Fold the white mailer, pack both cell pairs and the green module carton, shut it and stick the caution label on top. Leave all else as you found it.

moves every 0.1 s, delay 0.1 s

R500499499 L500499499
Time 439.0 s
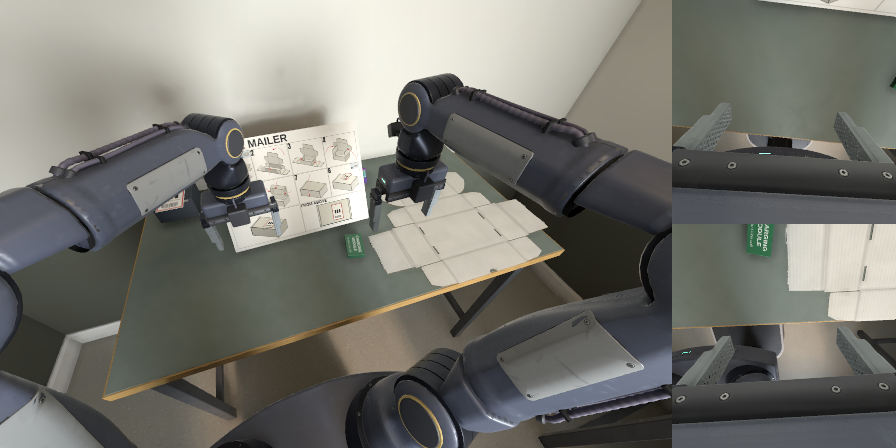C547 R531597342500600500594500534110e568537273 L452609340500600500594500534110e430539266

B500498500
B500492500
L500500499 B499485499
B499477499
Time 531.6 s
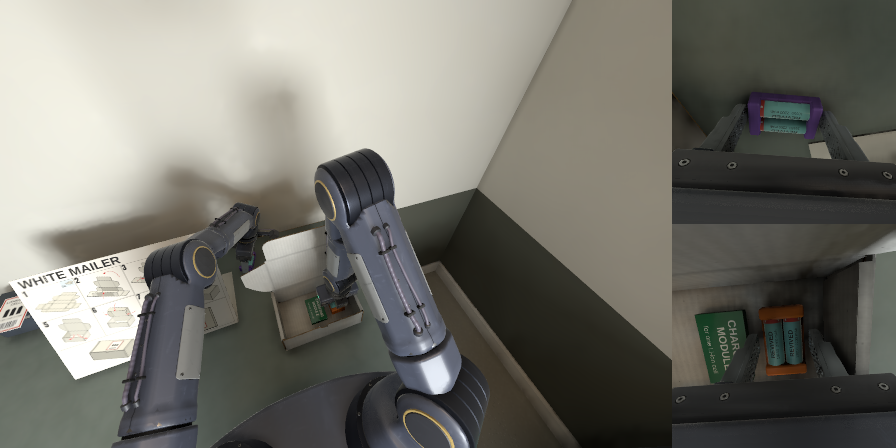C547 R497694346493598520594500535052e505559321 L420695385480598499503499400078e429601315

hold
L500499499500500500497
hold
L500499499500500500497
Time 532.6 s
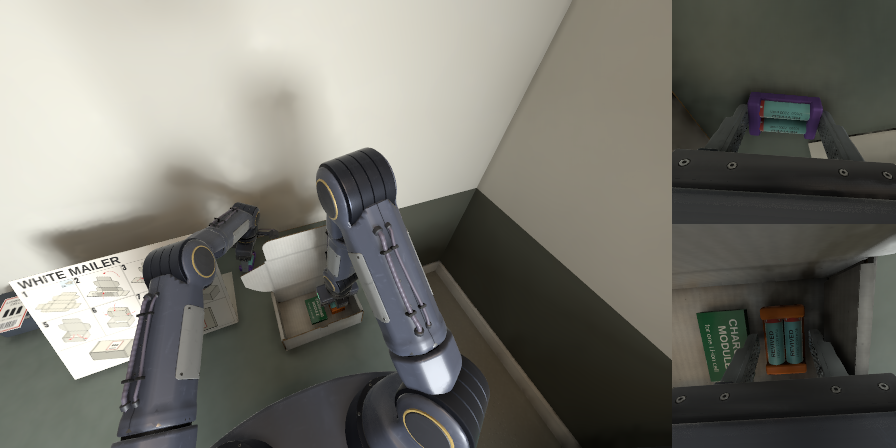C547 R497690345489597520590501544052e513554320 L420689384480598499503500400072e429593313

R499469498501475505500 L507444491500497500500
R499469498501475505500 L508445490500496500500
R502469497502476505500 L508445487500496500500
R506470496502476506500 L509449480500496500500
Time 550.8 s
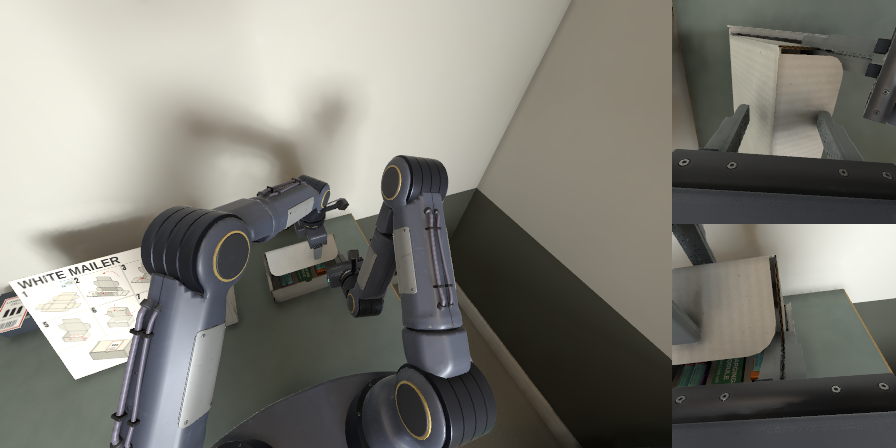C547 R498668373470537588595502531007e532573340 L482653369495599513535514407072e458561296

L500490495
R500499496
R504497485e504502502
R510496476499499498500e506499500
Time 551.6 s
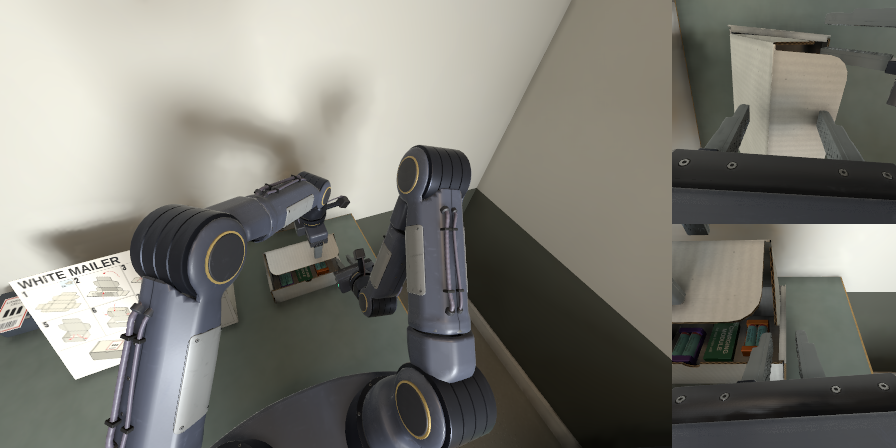C547 R505668368467554578589490545024e539561332 L482651369495599513535514407072e458560295

R514501511488479479500
R510502512489476479540
R507502514490473480540
R504502513491472482540
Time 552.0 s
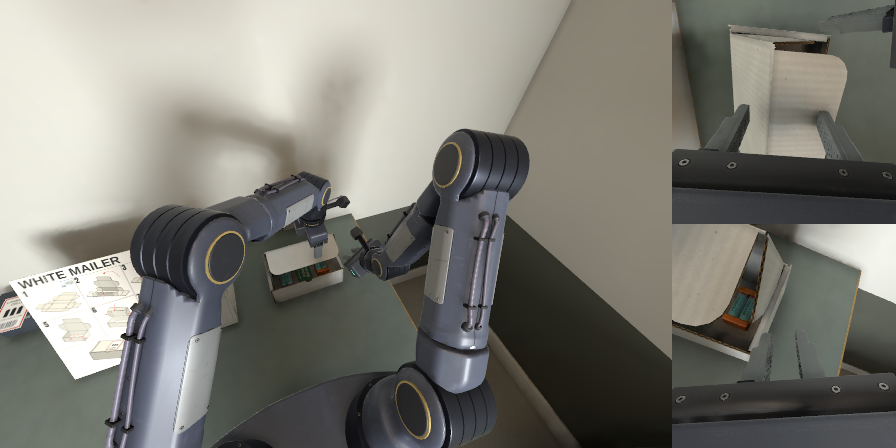C547 R509669374463574556563476574026e548551322 L482651369495599513535514407072e458560295

R503502510492475485540
R501502508494480489539
R499501507495483492500e546526507
R497500506494483494500e537528509
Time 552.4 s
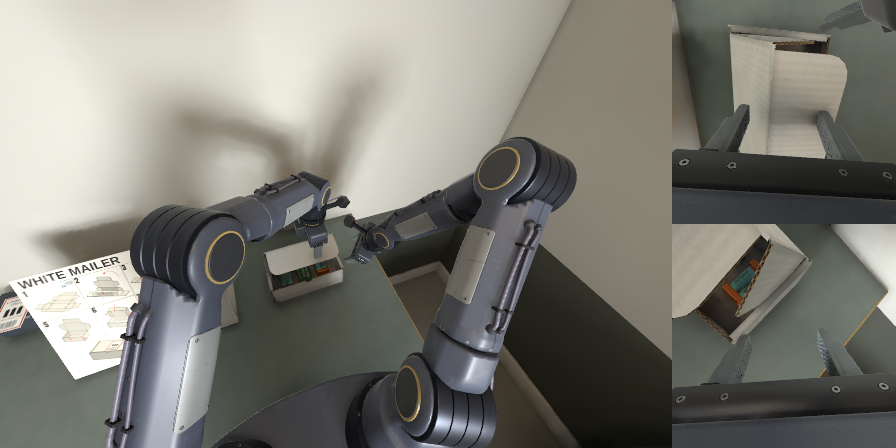C547 R510670378463585538535475590077e562556322 L482651368495599513535514407072e457560295

R493500506491477495500e535537515
R489501507488470495500e528548523
R487502507486465497500e514554529
R484503505485462500500
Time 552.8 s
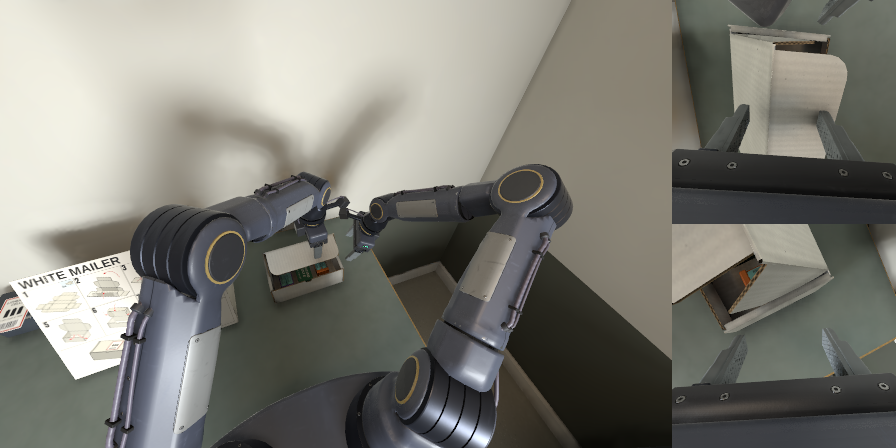C547 R507671382461591511497487599080e576571328 L482651369495599513535514407072e457560295

R483505502489472501500
R482508499495487501500
R487507498499497500500
hold
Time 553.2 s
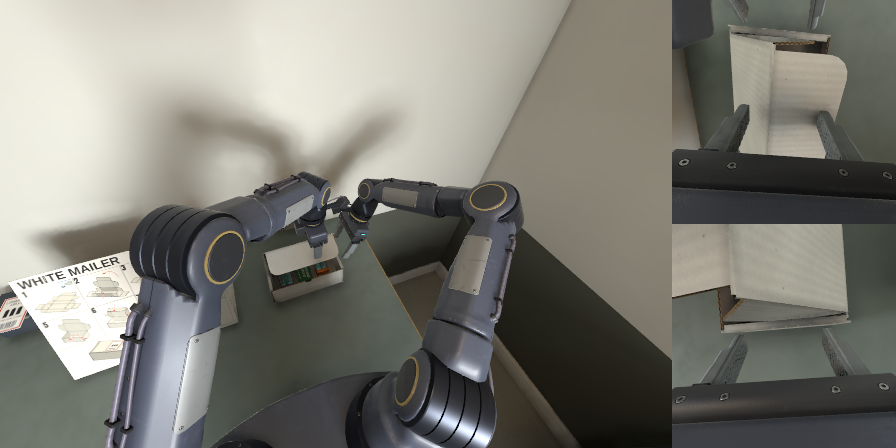C547 R500674383460590485465500594080e573589339 L482651368495599513535514407072e457559295

hold
hold
R497504498
R494509498 L500501499
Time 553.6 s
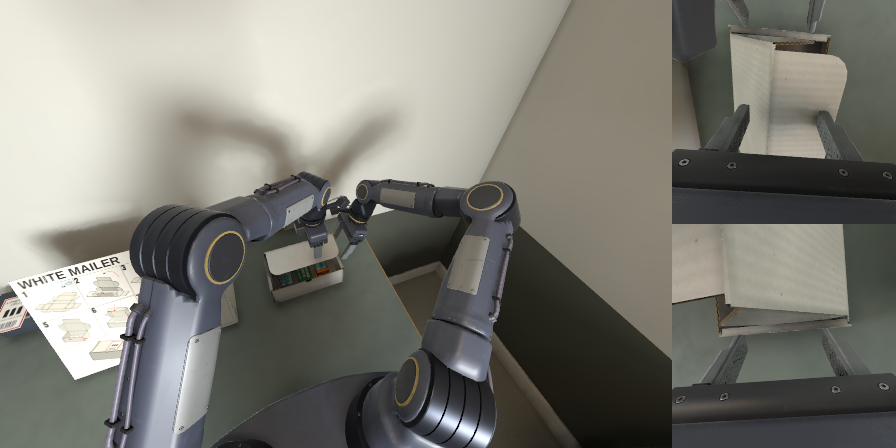C547 R500675383460591486465500594080e572589340 L482651368495599513535514407072e457560295

R494511498 L498508501
R496509498 L496517502
R498505498 L495522504
L495523506
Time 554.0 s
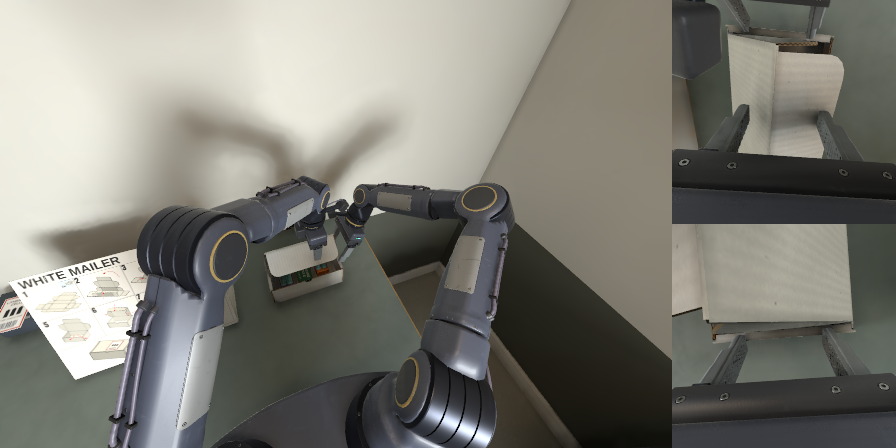C547 R498677383460590485465500594080e571591341 L481657370495599513535514407072e457563298

L495523507498500499500
L495523506496501498500
L497519504
L498515501501500501500e507507503
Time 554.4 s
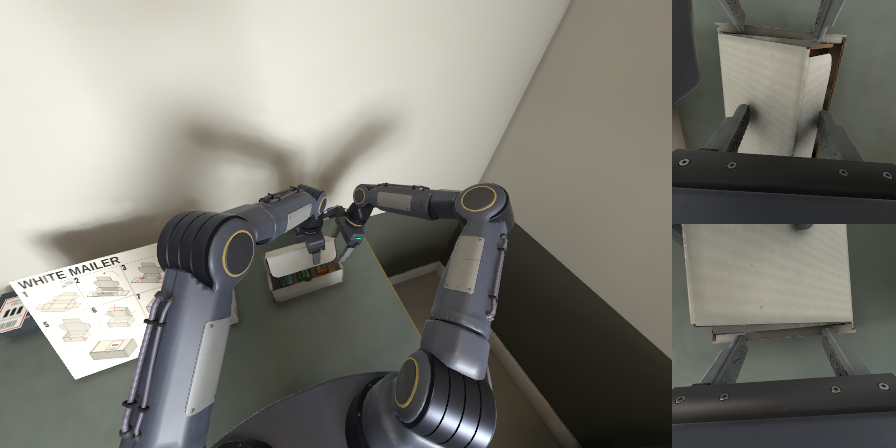C547 R498677383460590485465500594080e571591341 L480665372497600509534509407073e457569303

L499514498505500502500
L500513496508500503500
L501512494509500503500
L502511492509500504507
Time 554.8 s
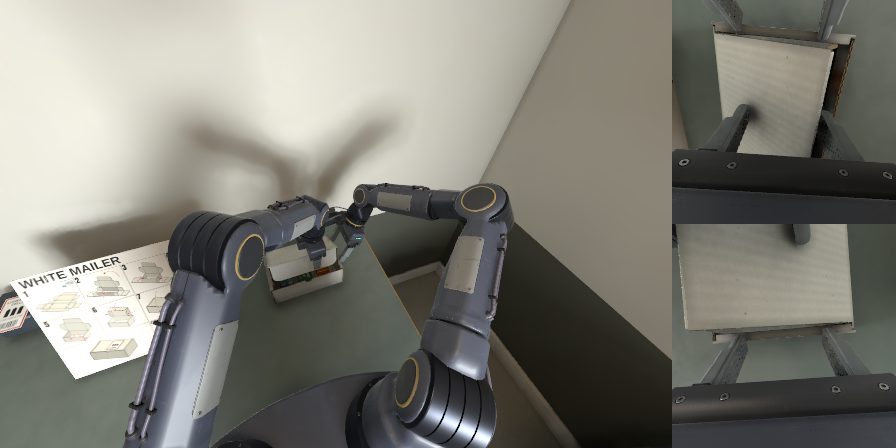C547 R498678384460590485465500594080e571591341 L480670372494598518534519408073e460568301

L504506485506500502500
L507499476
L509495472498500500500
L510496473497500499500
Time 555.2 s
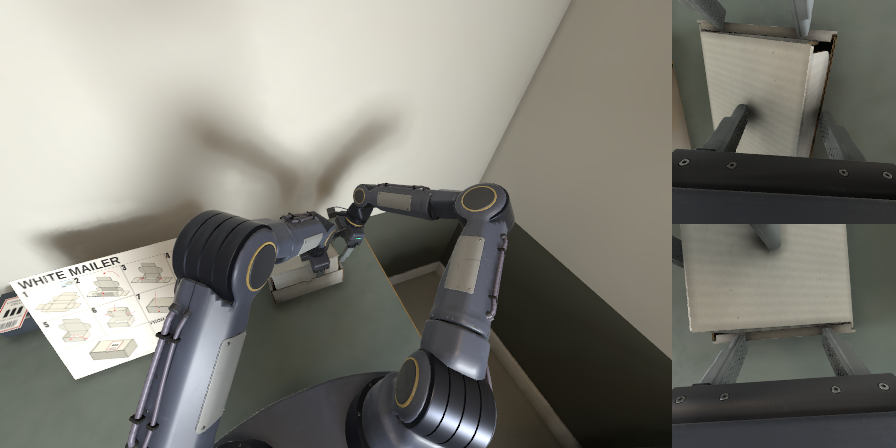C547 R498677383460590485465500594080e571591341 L483671364491596525533526409081e467562294

L507504479496500498500
R499504498501500499500 L504511486495500498500
L502516491495500498500
L501517494495500498500
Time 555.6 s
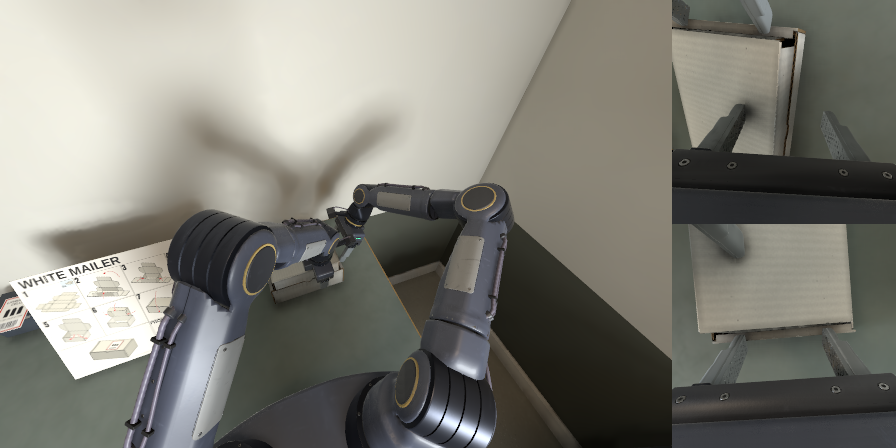C547 R498677383460591485465500594080e571591341 L485674358493598519534520408080e466562295

L500514496495500498500
L500511498495500499500
L500506499497500499500
hold
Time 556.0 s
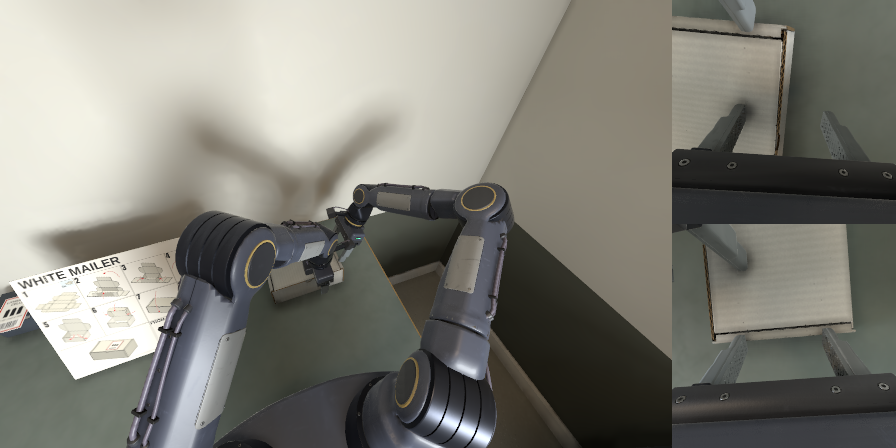C547 R498677383460591485465500594080e571591341 L485679357495599513534515407080e465566298

hold
R506491502 L490482493503499502500
R514478506 L478466487505499504500
R520469509 L463466482507499505500
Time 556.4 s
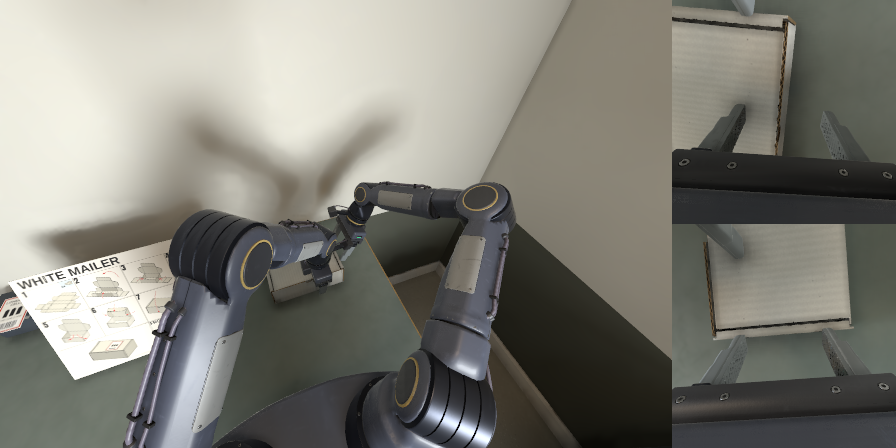C547 R501674384460591485465500594080e572588339 L481672354492598517534519408080e464559292

R523471511 L451478479507499505500
R524474513 L447486479506499505500
R525475515 L446488479506499505500
R525475515 L445488478507499505500
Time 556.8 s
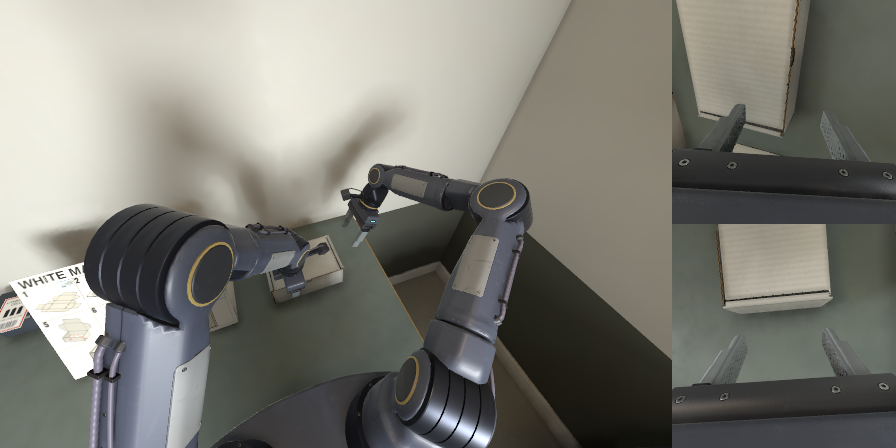C547 R510663390461591486465499594080e575585337 L463666347486596525534529410080e459550284

R525476514 L446488478507499505500
R525475514 L445488478506499506500
R523477513 L446488478506499506478
R514486507 L447489479507499505500
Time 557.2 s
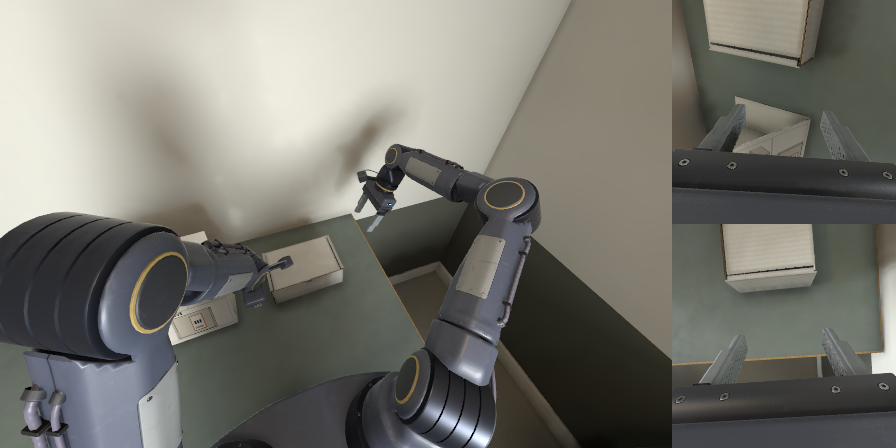C547 R522652397460591486465499594080e577583335 L437660337478591535532541415080e454542273

L445488478507499505500
L445488478507498506500
L446488478507498506500
L447488478506499506500
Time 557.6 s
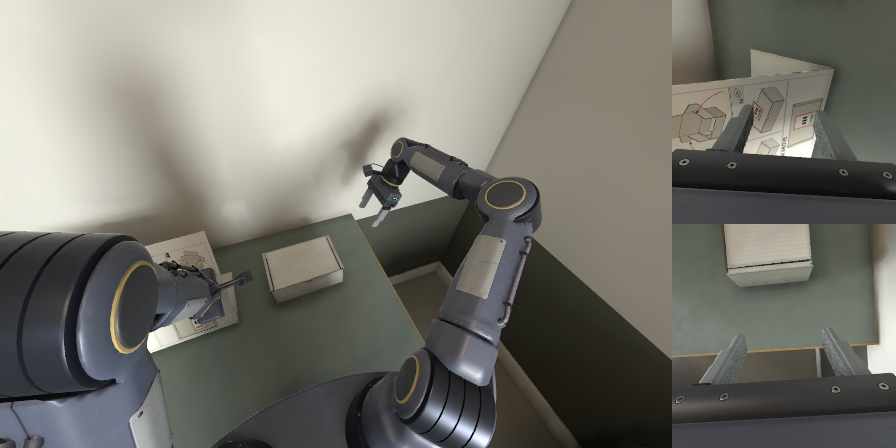C547 R524651398460591486465499594080e577583335 L417656330471586543531551420058e454539268

L445487478506499506500e492499499
R499499499 L446488478507499505500e487500502
L447488478507499505500e483500504
L447488478507499506500e478500504
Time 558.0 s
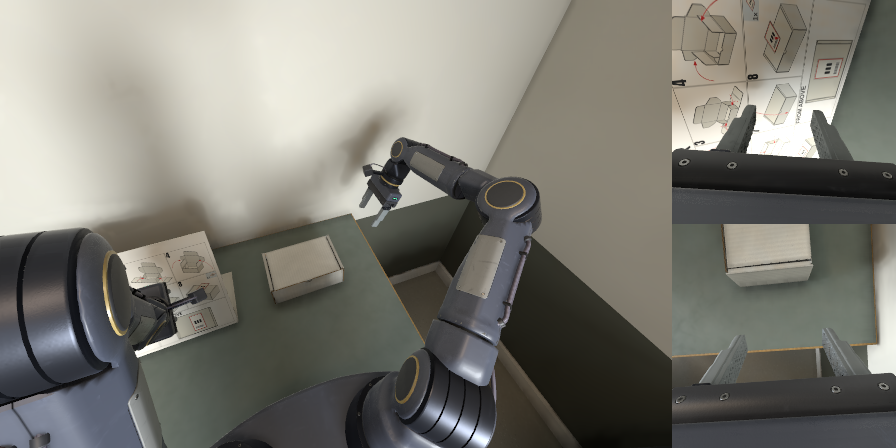C547 R523651398461591486465500594080e577583335 L391650320464578552527562426058e448538267

L445488478507498506500e472501503
L445488477506498505500e468501501
L447487478506499505500
L446487478507499505500
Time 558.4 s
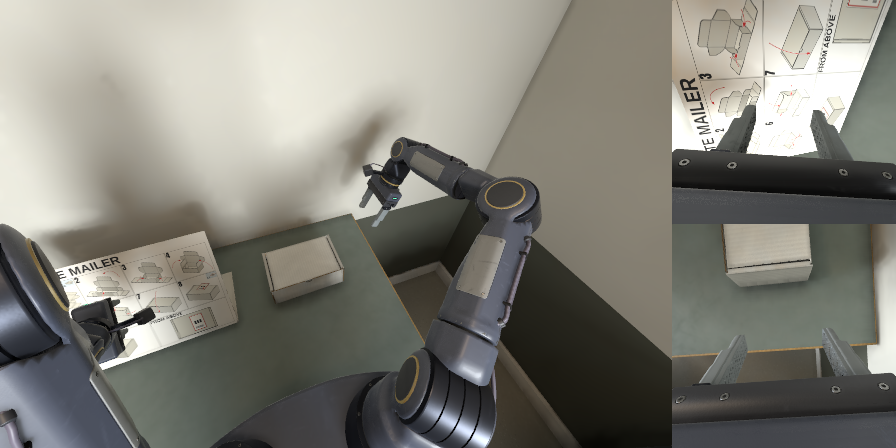C547 R524651398460591486465499594080e577583335 L368645311457570558523570433058e434538266

L447488478507499505500
L447489478505499504500e466506495
L446490480503499503500e467509498
L445496485e466514507
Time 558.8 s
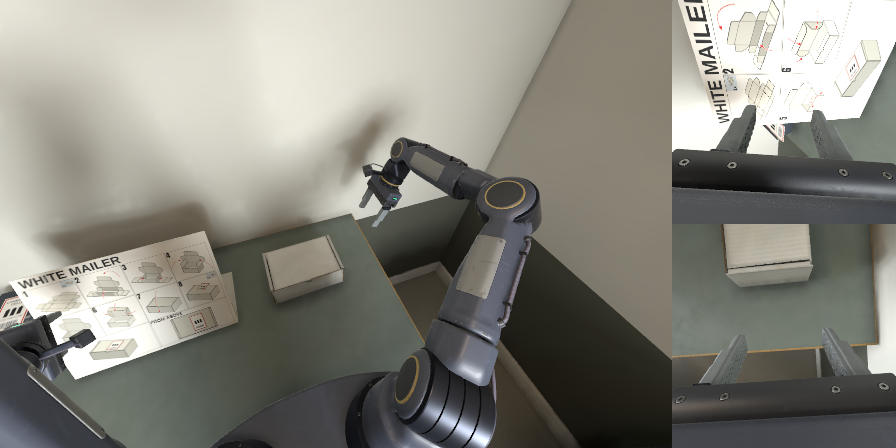C547 R524651398461591486465500594080e577583335 L345640302453562562520576439058e419541264

L444503491e465522518
L446512499e464530526
L447518506e463537529
L449523512
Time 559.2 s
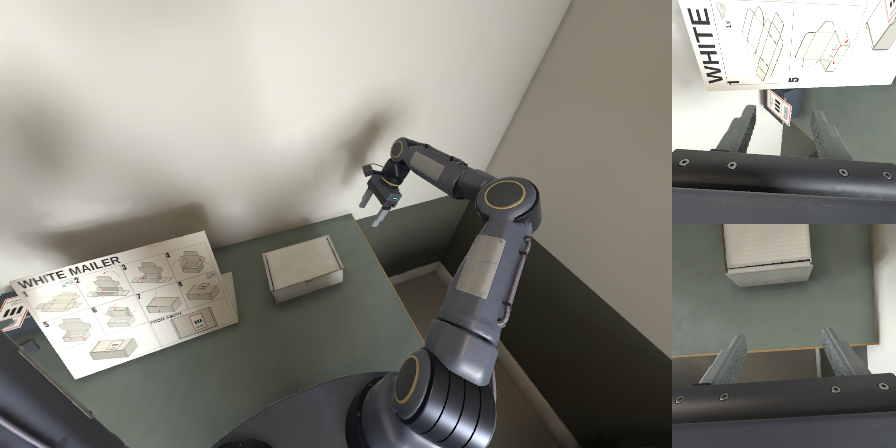C547 R524651398461591486465499594080e577583335 L322645302453562562520576439058e404552274

L451525514
L451525515
L452525515
L452525515
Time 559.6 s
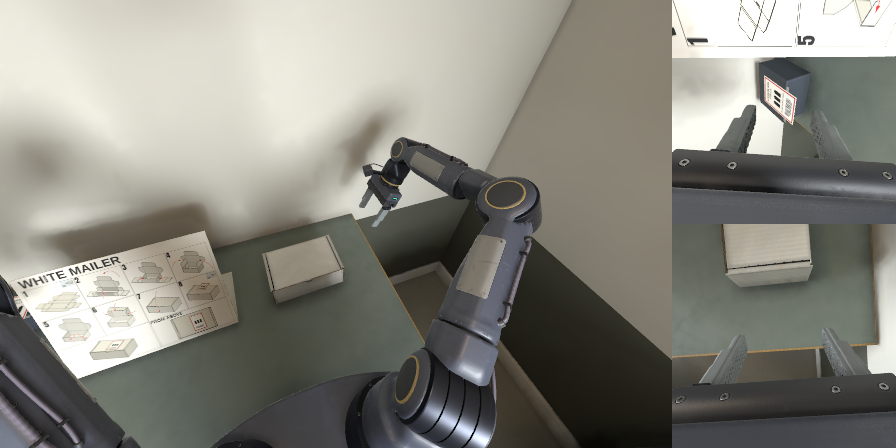C547 R524651398461591486465499594080e577583335 L301655308453563562520576439058e389570280

L451525516
L451524516
L454523515
L472514509
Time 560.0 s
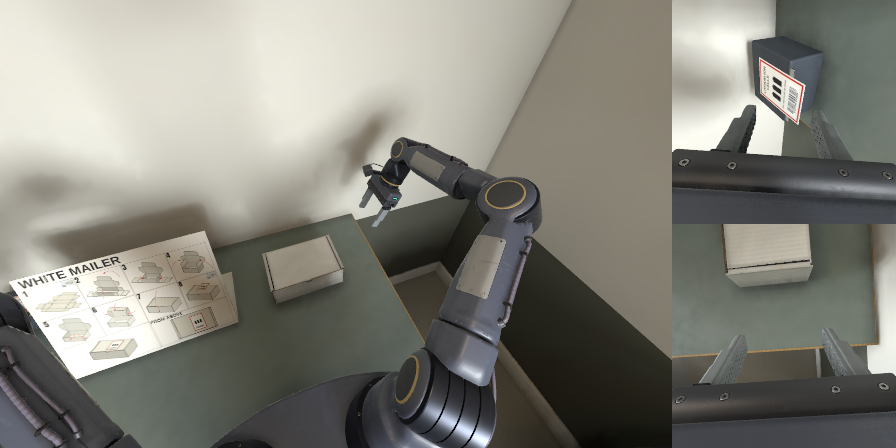C547 R524651398461591486465499594080e577583335 L280666315453563562520576438058e376592280

L491504504501500501500
hold
hold
hold
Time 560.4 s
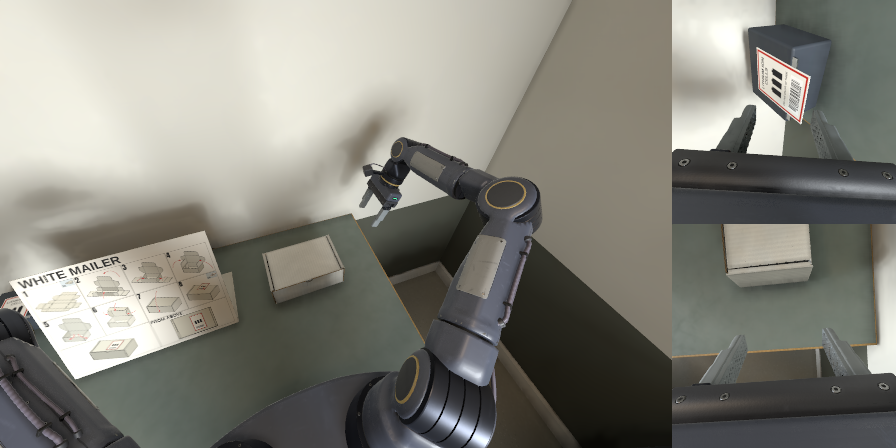C547 R524651398461591486465499594080e577583335 L277668316453562563520577439058e375596279

hold
R501500500 L501498500
R502500500 L502498500
L502498500
hold
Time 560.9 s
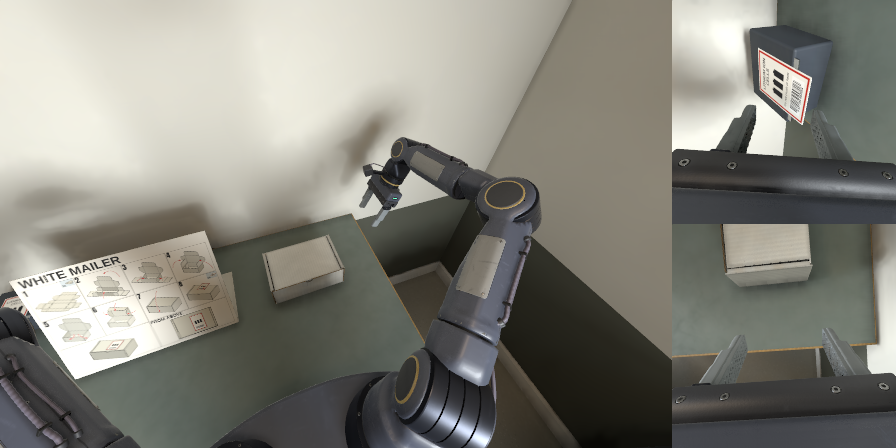C547 R524651398461591486465500594080e577583335 L278668316453562563520577439058e375595279

hold
hold
L502501500500498500500
L503504501500496500500
L498508507
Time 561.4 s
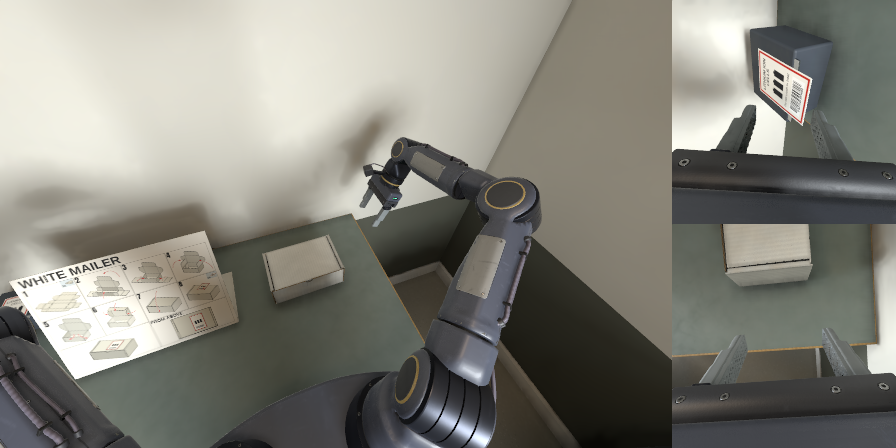C547 R524651398461591486465500594080e577583335 L278668316452562562520577439058e375595280

L493512512
L490514512
L491511510
L495506506
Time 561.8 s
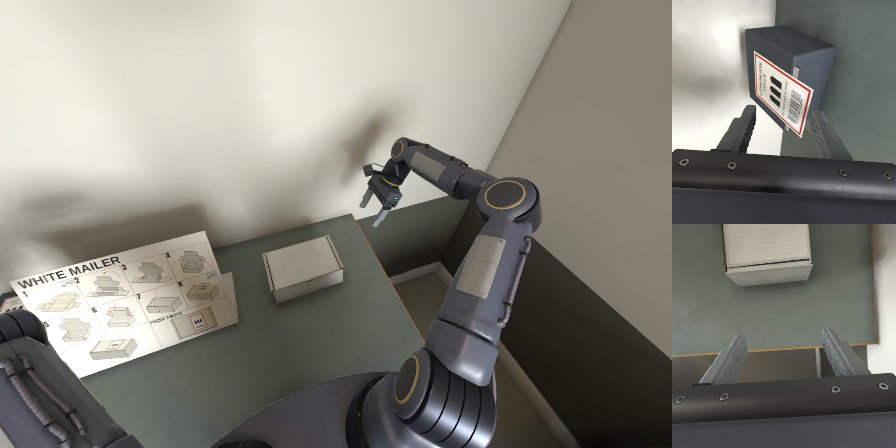C547 R524651398461591486465500594080e577583335 L275673321451562561522577440058e374603280

hold
hold
L501498499500500500460
L501498500500500500460
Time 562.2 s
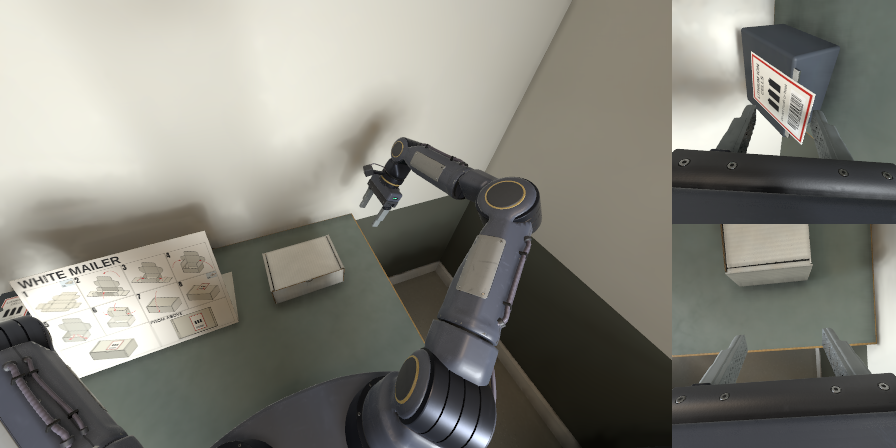C547 R524651398461591486465499594080e577583335 L274674322451562561522577440058e373604280

L501499500500500500460
L501499499
L501499499500500500460
L501499499500500500466
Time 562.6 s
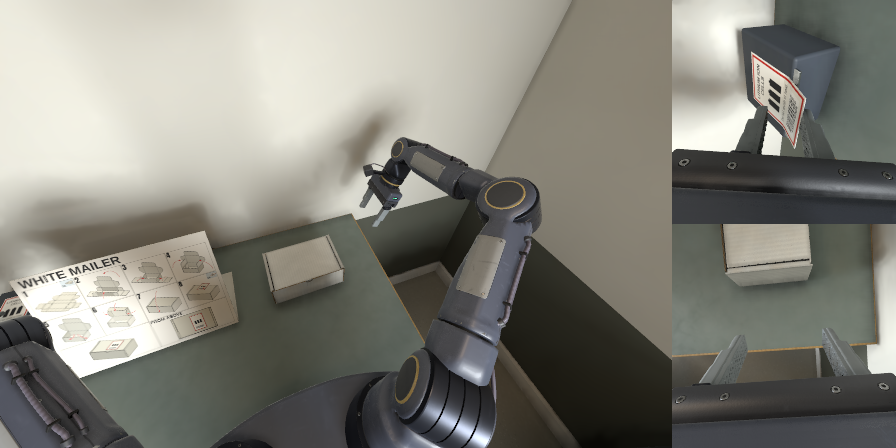C547 R524651398461591486465500594080e577583335 L274674322451562561522577439020e374604280

hold
hold
hold
hold
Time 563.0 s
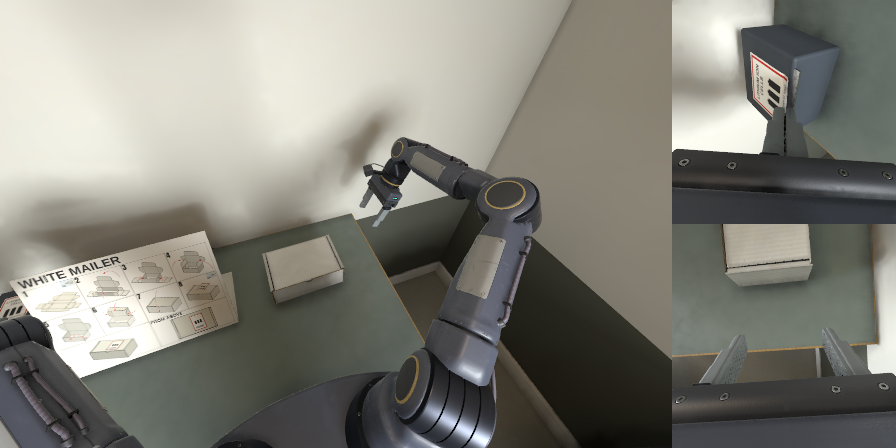C547 R524651398461591486465500594080e577583335 L274674322451562561522576439000e374604280

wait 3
L500499499
hold
hold
L499492500
L499485502
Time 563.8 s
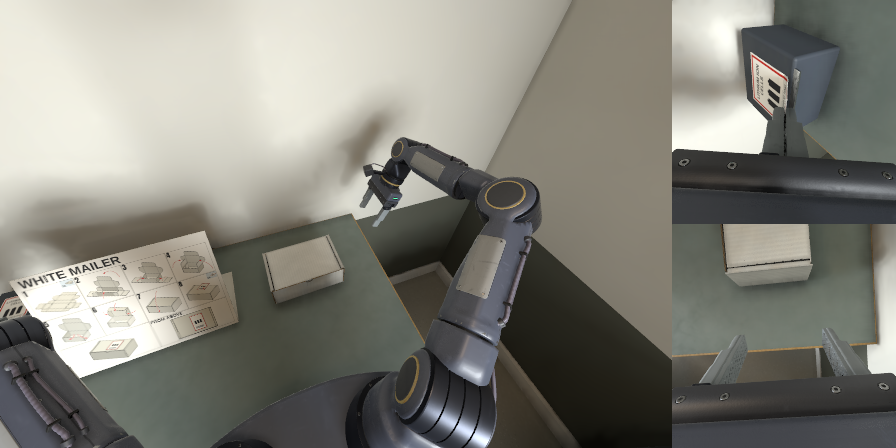C547 R524651398461591486465500594080e577583335 L274674322451563561522576439000e374604280

L499477504
L501474507
L505468511
L510463514
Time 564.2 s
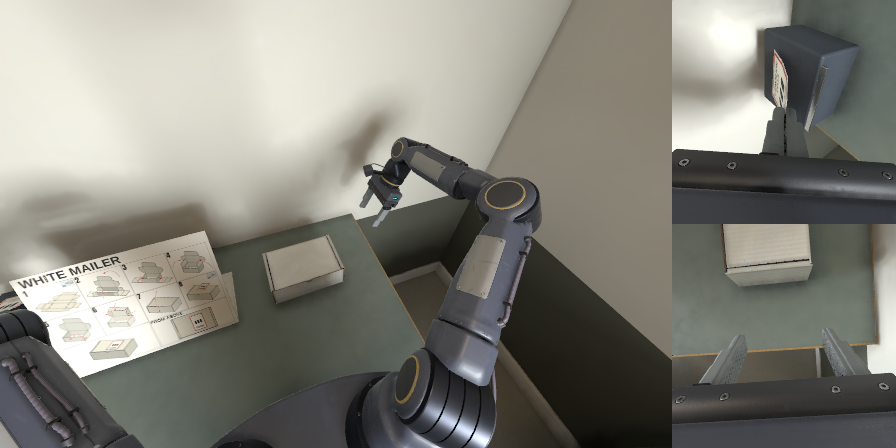C547 R524651398461591486465500594080e577583335 L274663326451562561522577439000e376598282

L518457512
L525452509e527461514
L529451507502500501500
L530451507503500501500
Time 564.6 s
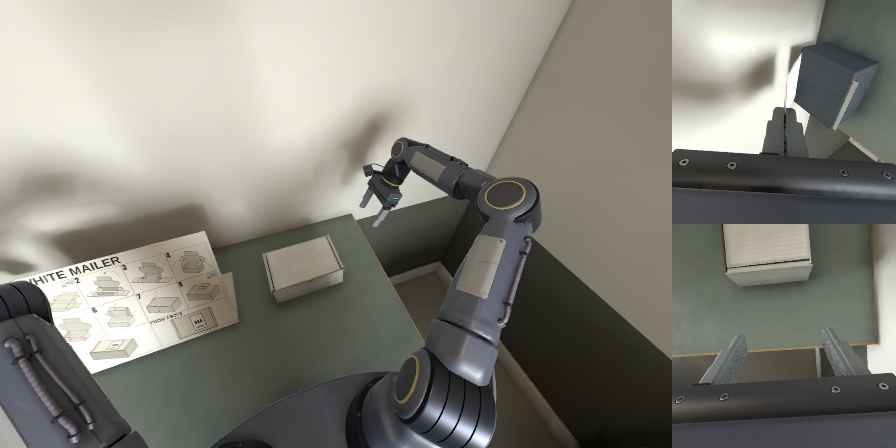C547 R524651398461591486465500594080e577583335 L284644330450561562521577440000e386582286

L533452508503500501500
L537455509503500501500
L543463511503500501500
L548473512502500501500
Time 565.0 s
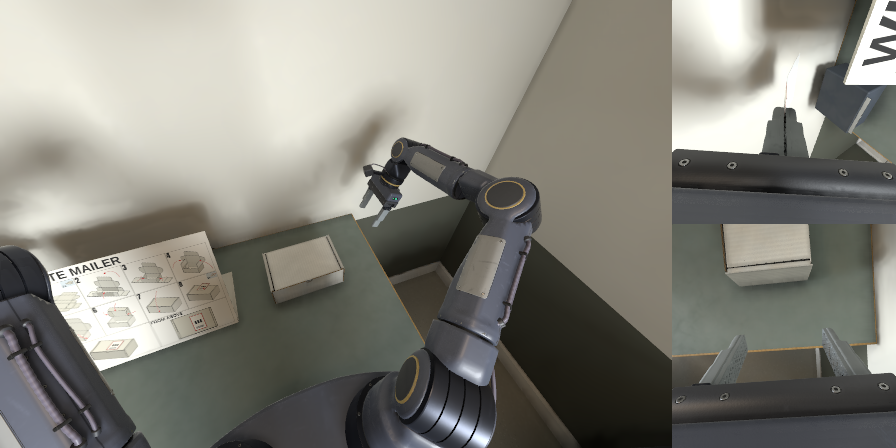C547 R524651398461591486465500594080e577583335 L299626334449557564520580444000e401564285

L553483514502500501500e542470496
L555489514502500501500e541474495
L554493514502500501500e538477492
L554493514e536478490
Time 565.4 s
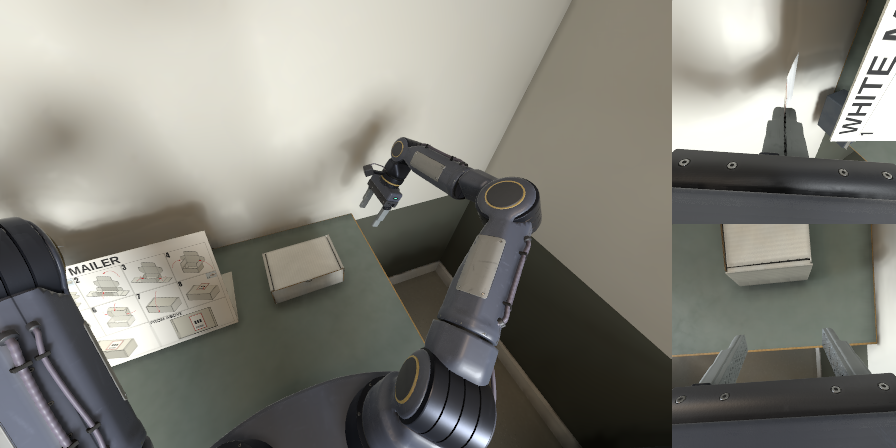C547 R524651398461591486465500594080e577583335 L322620340448555566519582447000e418551282

L555496514502500500500e536482491
L554497513e536487493
L554498513501500500500e538491495
L553498514
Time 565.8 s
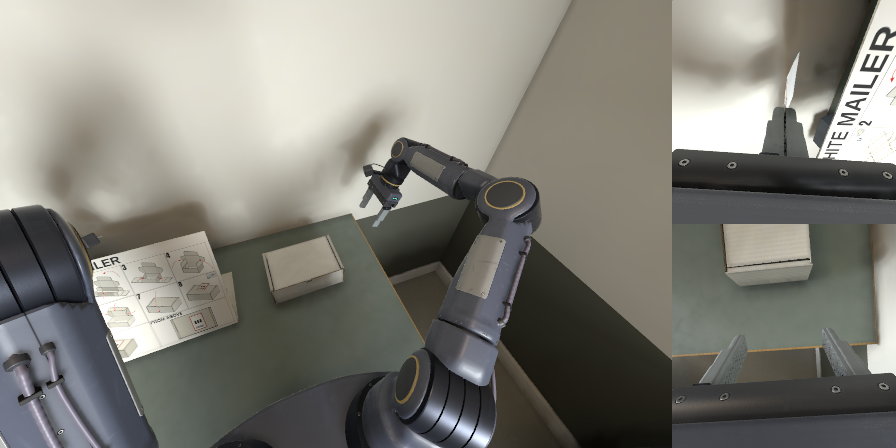C547 R524651398461591486465500594080e577583335 L345618346448553567519584448000e435544278

L553498514
L554498513
L554498513501500500500
L555499513
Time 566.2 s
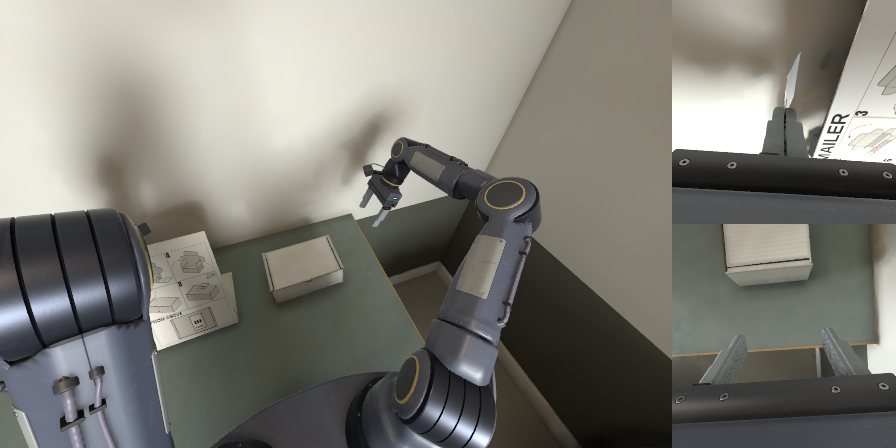C547 R524651398461591486465500594080e577583335 L369618352448553567519584449000e453543276

L553499513500500500500
L553498513499500500500
L553499513
L553499513498500499500
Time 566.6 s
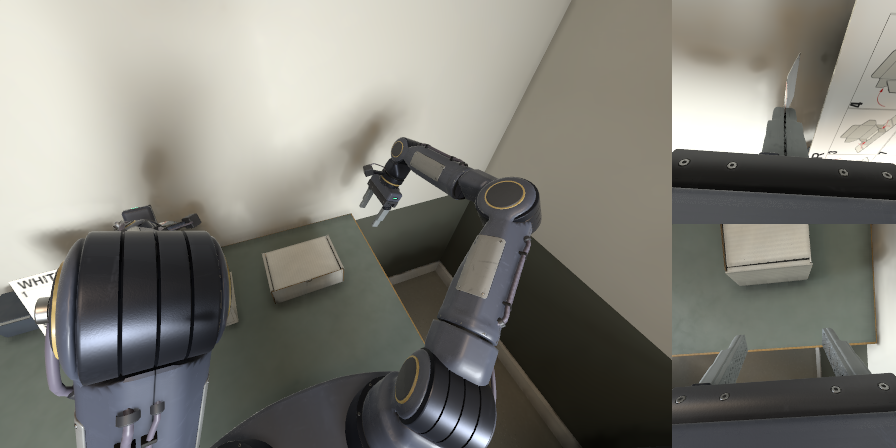C547 R524651398461591486465500594080e577583335 L392617358447553567518584448000e468544271

L554498513
L554499513498500499500
L553502513498500499500
L552506512498500498500
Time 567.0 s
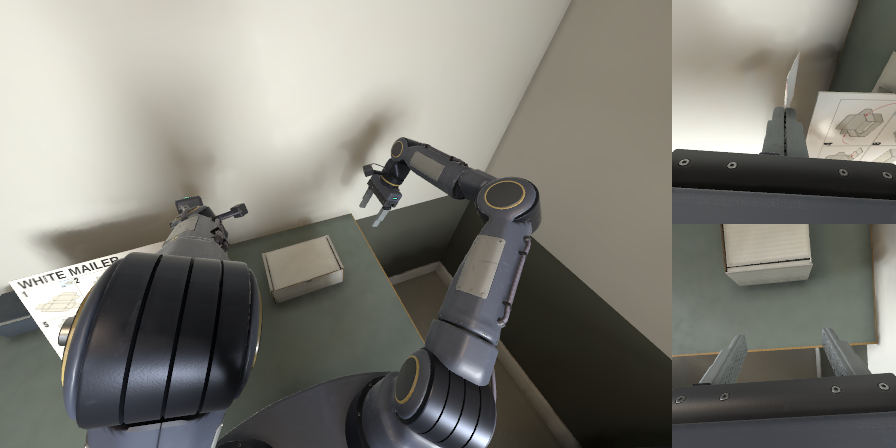C547 R524651398461591486465500594080e576583335 L415617364448556565520582446000e473544265

L551514512497501498500
L550521512497501499500
L548528511497500499500
L547531510497500498500
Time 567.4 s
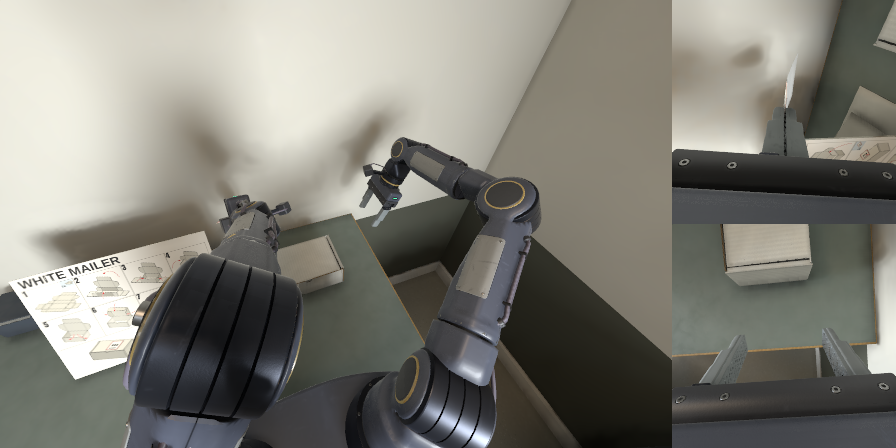C547 R524651398461591486465499594080e576583335 L437626370449559562521579442000e481549268

L545532510497500498500
L545533510497500498500
L546534510496500498500
L546533510496500498500
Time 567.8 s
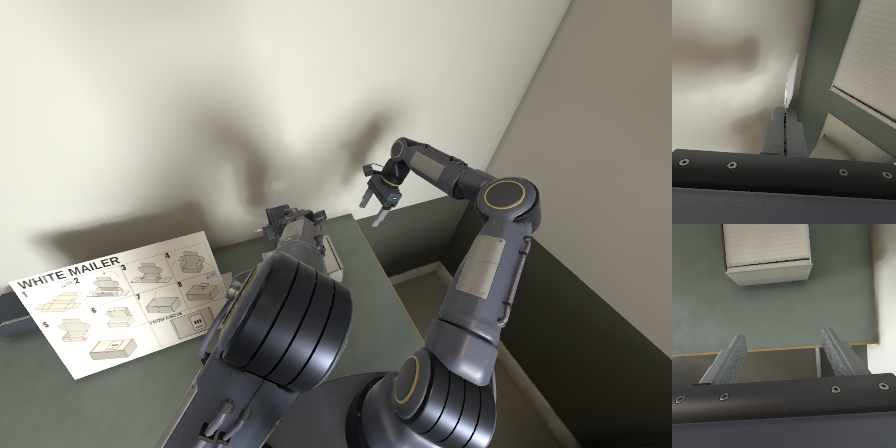C547 R524651398461591486465499594080e576583335 L457641374450564559523575438000e489559275

L546532511497501499500
L543528510497501499500
L526516505
hold
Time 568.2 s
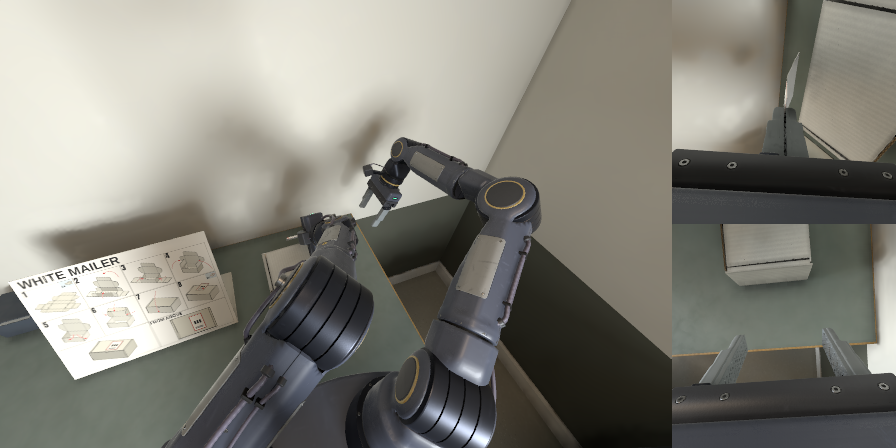C547 R523651398460591486465500594080e576583335 L474652379451567556524572435000e494569281

L499499498
hold
hold
hold
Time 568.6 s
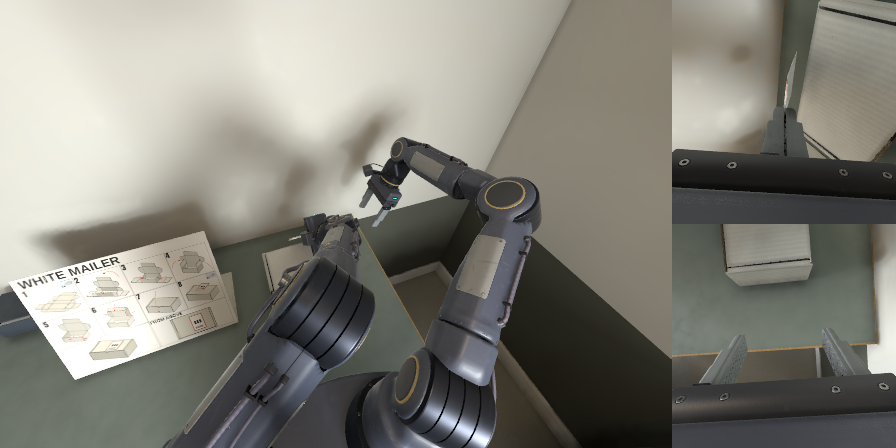C547 R523651398461591486465499594080e576583335 L474652379452567556524572435000e494569281

hold
L498499499
hold
hold
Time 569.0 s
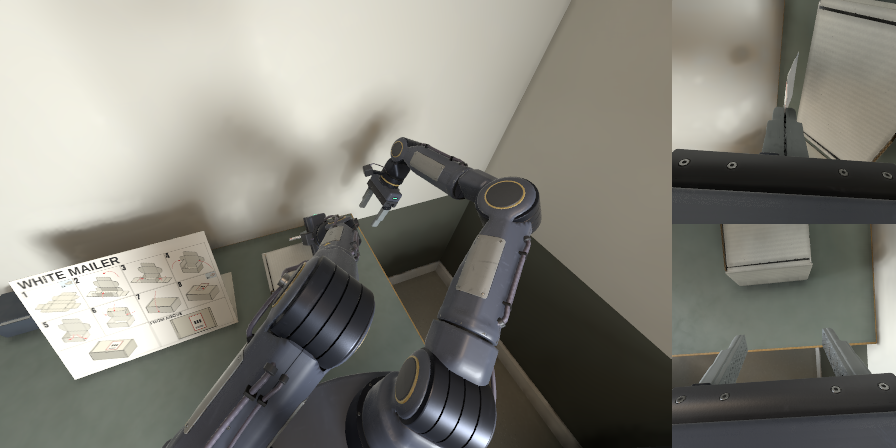C547 R524651398461591486465500594080e576583335 L474652379452567556524572435000e494569281

hold
L501508494
L504517489
L506520483
L507519480500500499500
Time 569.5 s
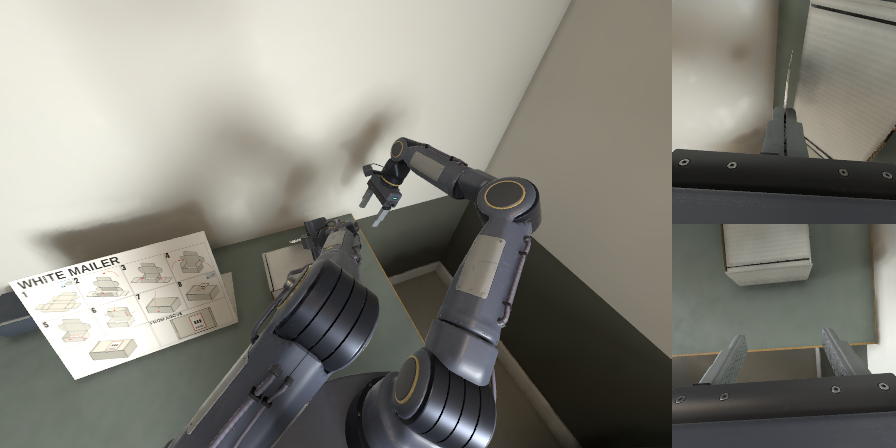C547 R524651398461591486465500594080e576583335 L474656377451567556524572435000e496570280

L506520481499500499500
R499499499 L505521484498500499500
L503520488
L503518490499500499500
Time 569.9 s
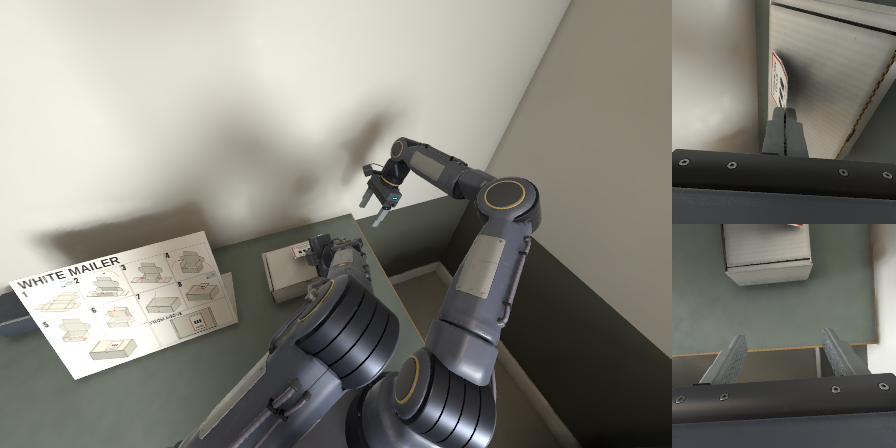C547 R523651398460591486465499594080e576583335 L477666369452568555524571434000e502575277

L502516492
L501513494499500500500
L501507496
L500502497
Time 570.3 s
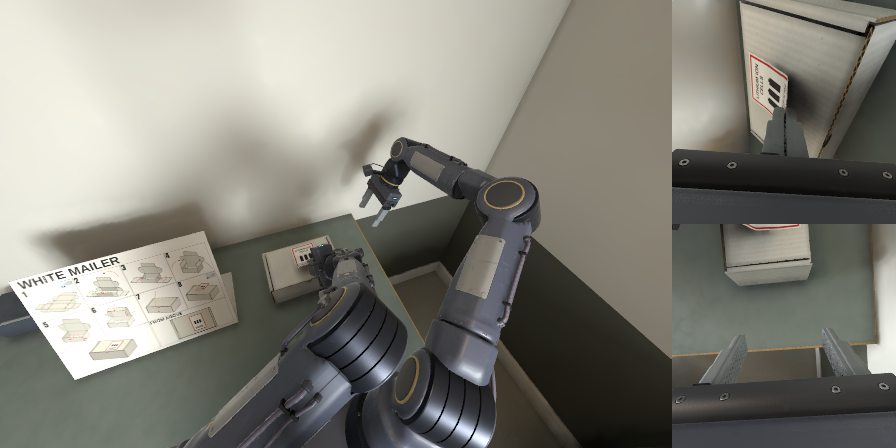C547 R523651398461591486465500594080e576583335 L478673366452569554525570433000e504578277

hold
L499499499500500500516
hold
hold
hold
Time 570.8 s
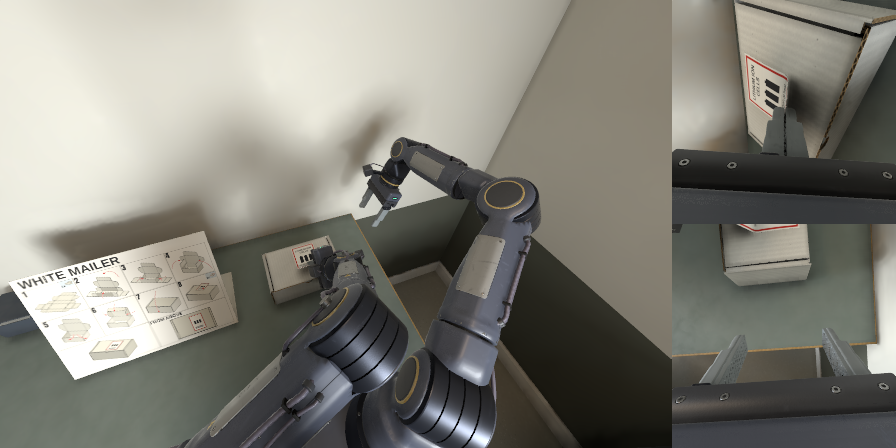C547 R523651398461591486465499594080e576583335 L478673366452569554525570433000e504578277

hold
hold
hold
hold
L511483486
